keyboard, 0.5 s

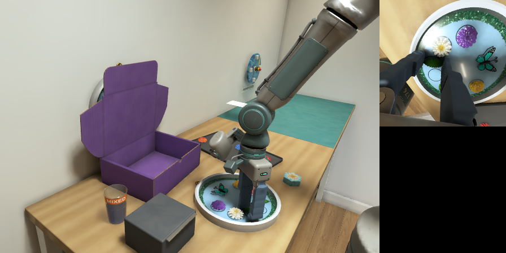R 174 447 576, 1 100 -5, -29 5 96, 40. Base. Camera 1292, 2 37 93, 100 -5 0

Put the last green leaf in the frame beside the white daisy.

> f3 z15
